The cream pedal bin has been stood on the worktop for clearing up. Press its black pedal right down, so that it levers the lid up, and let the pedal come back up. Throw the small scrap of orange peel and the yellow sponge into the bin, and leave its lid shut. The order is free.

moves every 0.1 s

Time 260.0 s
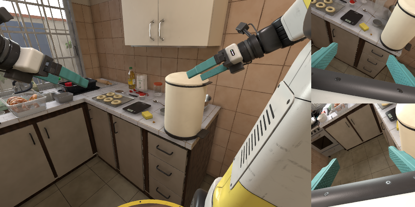C524 R534534379428555544563524574110e538494274 L431534359526557578595500468110e451506227

R500499498 L500499498
hold
hold
L500500499
R500500499
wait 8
R500500499500500500460 L500500500
R502504501501500500460 L503505508
R504510504502500499460 L505511518501501500500
R507515507502501499500 L507516531501502500500
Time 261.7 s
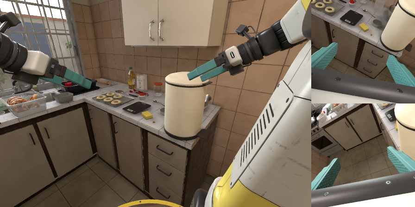C524 R535536380429554544563523574094e539494275 L432537363526557578595501468110e450505230

R509519510502502499460 L508520540500502500500
R511523512502503498460 L508521545500502500500
R512525514502504498460 L508521545
R513526514503504498467 L508520545501501500500
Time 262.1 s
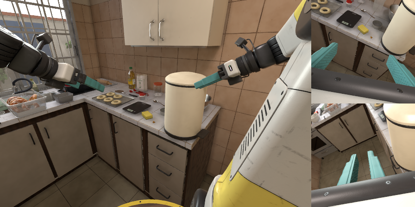C524 R540546386432554549567519572014e541494279 L435546382529557577594500465110e442498246

R514526513503504498500 L509520546
R514526514502504498500 L509520546500500500500
R514526514502504498500 L510520546
R514527514503504498500 L512520545
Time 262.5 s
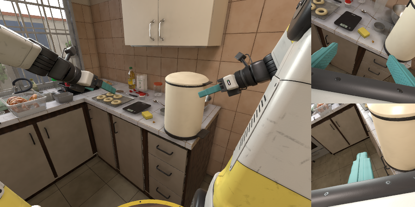C524 R545557391436554554571515569000e544494285 L439554400529557576593500464110e436494267

R513526513503504498500 L513520545500499500500
R513526513502505498500 L513520545
R514527514502505497500 L513521544499499501500
R513527513502504497500 L514521544499498501500
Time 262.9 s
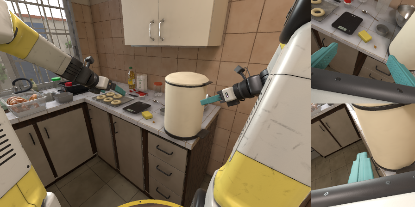C524 R551569398441554560575511565000e547495292 L444564420529558576594500465110e435495289

R512527513502504497500 L515520544499498500500
R513527513502504497500 L515520544499498500500
R513527513502504497500 L516521543498498501500
R513527513502505497500 L516522543498498501500
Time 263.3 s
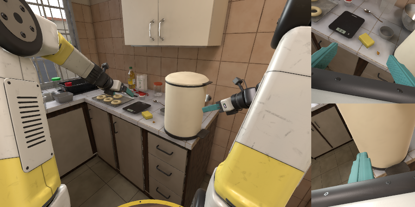C524 R557583405447555565580505560000e552496300 L452575443526562574594500467110e437500310

R513527513502505497500 L516522542498497501500
R513526513502505497500 L517524541498497501500
R513527513501505498500 L519525539498496501500
R514527512500506499500 L520528537499495500500
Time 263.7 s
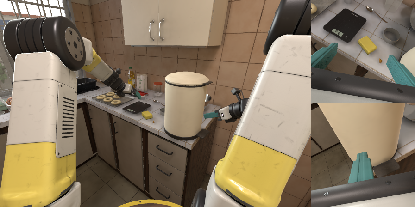C524 R563595411454555570584501554000e556499309 L460586461522565573596500471110e446508329

R515526512500507499500 L521529534499495500500
R515525513499508499500 L522531531499494501500
R514526513499507499500 L523533529499493501500
R511526512499506499500 L523535527500493500500
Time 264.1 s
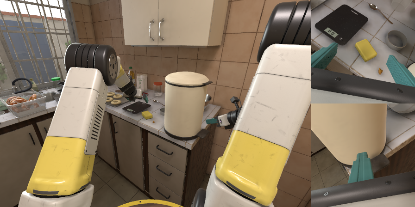C524 R569605417462556574589500546000e560503318 L469598474516567573598500478110e460520344

R508526511499506499500 L522536526501493500500
R504522510500505499500 L519536524502492500500
R502519508500503499500 L515535522504492500500
R499514505500502500500 L508527516505494499500
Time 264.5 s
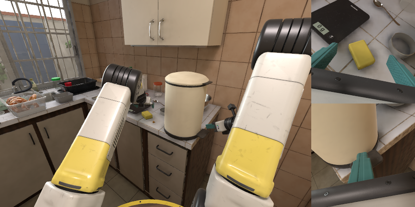C524 R572617422468557576592500539000e564508326 L478617487507565575600500491110e474536354

R498509503 L503518510504496499500
R498504500 L500508505503498500500
hold
hold
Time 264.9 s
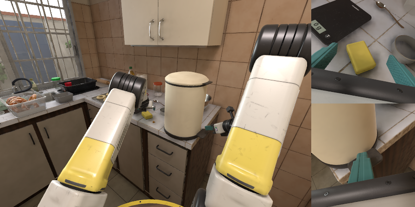C524 R572620423469557576592500538000e564510328 L480622490504562578600500495110e476541357

hold
hold
hold
R499498499 L498498498
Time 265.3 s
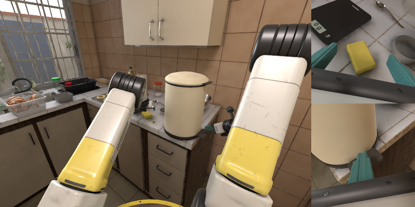C524 R572620423469557576592500538000e564510329 L479622490504562578600500495110e475540357

R498497498
L498498498
hold
hold
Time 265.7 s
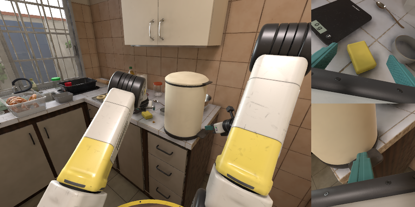C524 R572620423469557576592500538000e564509328 L479621490504562578600500495110e475540357

hold
hold
hold
R498507505 L499507503
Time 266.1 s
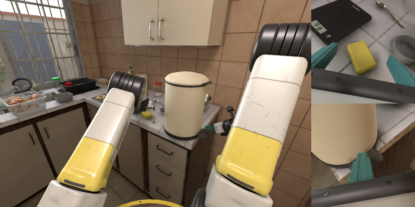C524 R572620423469557576592500538000e564509328 L479621490504562578600500495110e475540357

R497516511 L500515508
R496520511 L500521512
R497518507 L500522513
R498515503 L500521512
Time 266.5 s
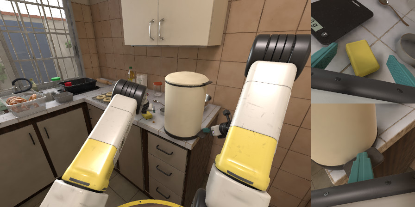C524 R571628427469557576592500538000e567514335 L479630495504562578600500495110e476549362

R499513500 L500519511
R499515498 L500515509
R499520498 L500513507500500500460
R499522497 L500507503500500500460
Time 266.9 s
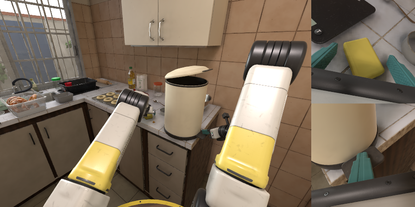C524 R571631429468555577592499538000e568517339 L480637500504562578600500495110e477559366

R499522497 L499502500500500500460
R499517497497500499500
L499499499500500500460
L499499499500500499490
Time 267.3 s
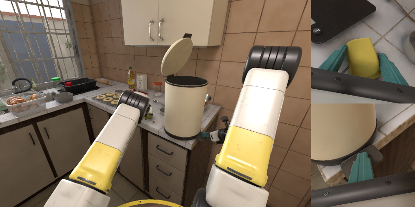C524 R571636428469556577592500538000e569520341 L480638500504562578600500495071e477560366

R498504498 L500499498501500499490
L499498498501500500490
L499499499500500500490
L500500499500500500490
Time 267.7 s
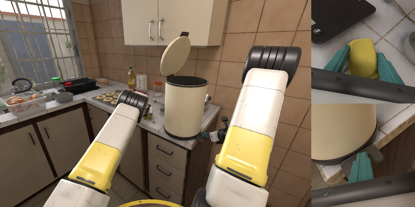C524 R571636428469556576592500538000e569520341 L480638500504562578600500495061e476559366

L500500498500500500490
L499499498500500500490
L499499499500500500490
L499500499500500500492
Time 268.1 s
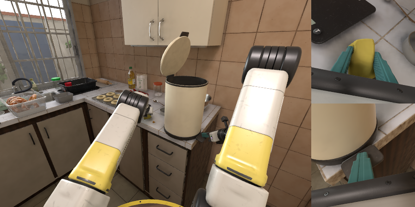C524 R571636428469556576592500538000e569520341 L480638500504562578600500495045e476559366

hold
hold
hold
hold
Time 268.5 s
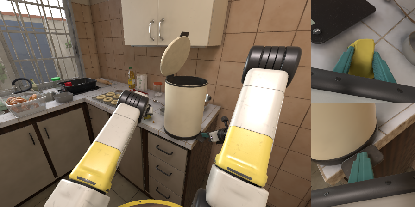C524 R571636428469556576592500538000e569520341 L480638500504562578600500495041e476559366

L499488495500501500500
R499505498 L500475490500502500500
L503463484500503500500
R499506498 L506457477499504500500
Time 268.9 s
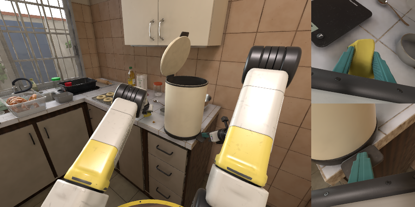C524 R571636428469556577592500538000e570520341 L481629497506562578600500492041e475550363

L506454472499505500500
R498506498 L507456469499506500500
L507457467499506500500
L507458465499506500500
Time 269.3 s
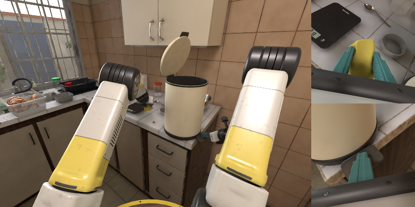C524 R571636428469556577592500538000e570520341 L484612486512563577599500485041e471530351

L506459464499506500500
L505460464499506500500
L505460463499506500500
L504460462500507500500
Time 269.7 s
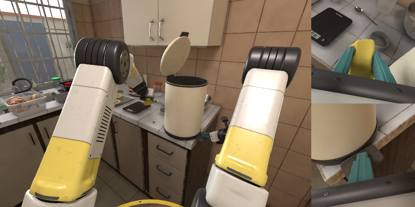C524 R571636428469556577592500538000e570520342 L487592468519563575597500475041e466514336

L504460462500507499500
L503460462500507499500
L506460462500507500500
L508460463501507500500
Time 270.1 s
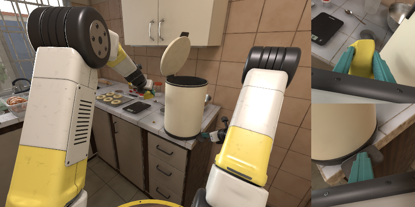C524 R571636428469556577592500538000e570520342 L490575452527562573594500465041e460503320

L511460465501506500500
L514459467501506499500
L519458469501507499500
L522459472502507499500
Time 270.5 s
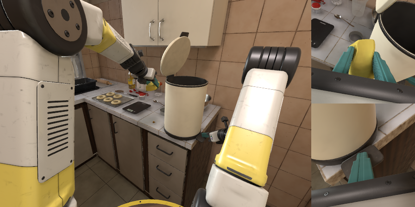C524 R571636429469556577592500538000e570520342 L496557438535561571590500456041e456497304

L529461476502506499500
L535464481502505498500
L542470489503505498500
L547478498503505498500
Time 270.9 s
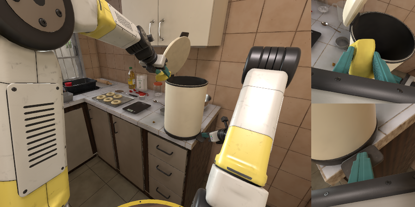C524 R571636429469556577592499538000e570520342 L511542430542557570586500448041e456495298

L549491510502503498500e523506519
L548502519502502499500
L544511525502501499500
L540516527
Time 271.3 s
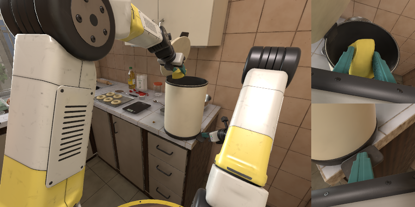C524 R571636429469556577592499538000e570520342 L532542438546555570584500445041e468499308

L534521528
L529522526
L520519520500501500500
L511514513
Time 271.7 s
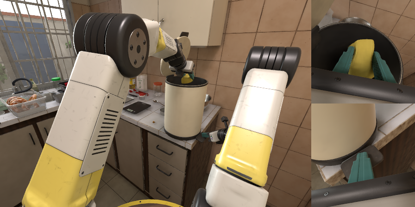C524 R571636428469556577592500538000e569520342 L545551449546555570583500445041e479508321

L504507506500500500500
hold
hold
hold
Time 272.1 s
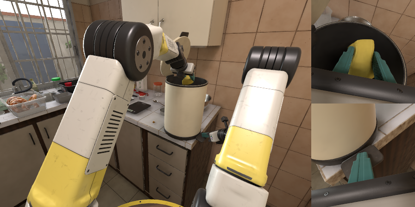C524 R571636428469556577592500538000e569520342 L547553451546555570583500445041e481509323

hold
hold
L499499499500500500539
hold
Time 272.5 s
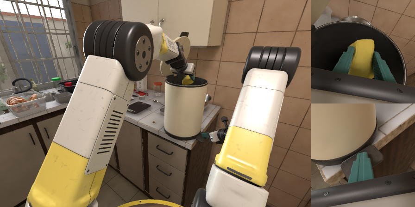C524 R571636428469556577592500538000e569520342 L547553451546555570583500445041e481509323

hold
hold
hold
hold
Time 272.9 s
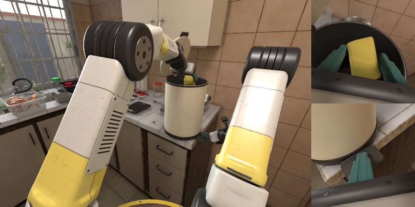C524 R571636428469556577592500538000e569520342 L547553451546555570583500445080e481509323

L499499498
L495494493
L488487486501500499500
L478482478501501499500
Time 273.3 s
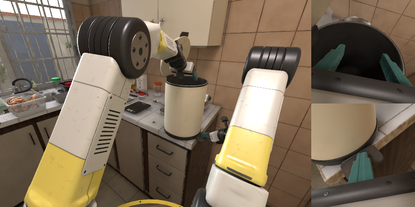C524 R571636428469556577592500538000e569520342 L544551449546555570584500445080e478507320

L469482472500502500500
L462486470499504501500
L457491470498505501460
L454498473498505501500
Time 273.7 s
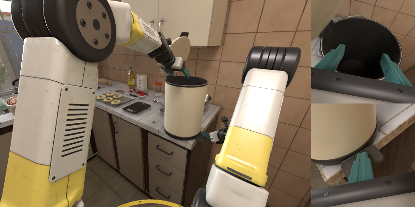C524 R571636429469556577592500538000e570520342 L529545437549555567581500441080e463499309

L453504477498505501500
L453514486499505501500
L455522496499505501500
L461530506499504500500
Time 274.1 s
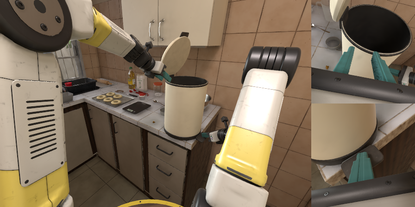C524 R571636429469556577592500538000e570520342 L509551431553557563576500435040e450497304

L469537514500503500500
L476541520
L481543522
L486544523501500499500
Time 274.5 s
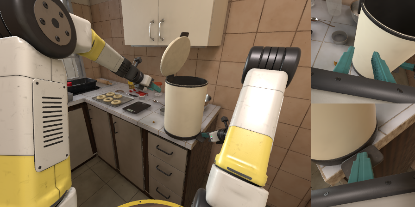C524 R571636429469556577592499538000e570520342 L498568439555557561574500433040e447501315

L488544524
L489544524500499500500
L490544524
L491544524500498500500
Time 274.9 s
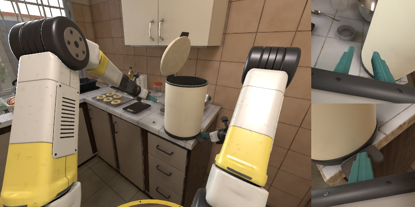C524 R571636428469556577592499538000e570520342 L493588450555557561575500434040e445509330

L490545524500498501500
L490545524500498501500
L491544524500498500500
L493544522500497500500
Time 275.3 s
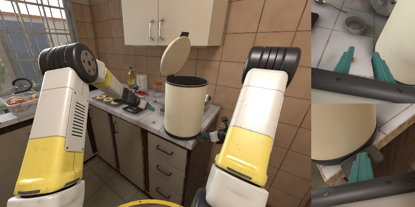C524 R571636428469556577592499538000e570520342 L489608461553558563577500436040e442521345

L497542520
L501534516500499500500
L502524511500499500500
L502512505
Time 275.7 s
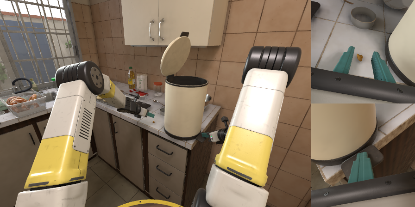C524 R571636428469556577592499538000e570520341 L489624469551558563578500437040e441533355

L501504501
hold
hold
hold
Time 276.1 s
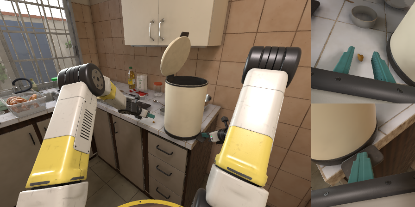C524 R571636428469556577592499538000e570520341 L490625469551558564578500438040e441534356

hold
hold
L501499499
hold
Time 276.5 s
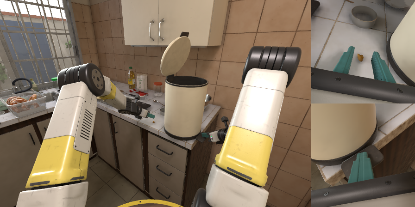C524 R571636428469556577592499538000e570520341 L490625469551558564578500438040e442534356

hold
hold
hold
L503508503
